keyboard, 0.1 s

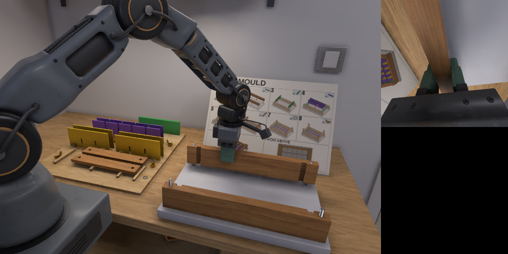R 118 379 677, 0 100 0, -30 0 -96, 24. Base. Camera 463, 0 39 92, 100 -1 0

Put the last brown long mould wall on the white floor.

> f4 x24
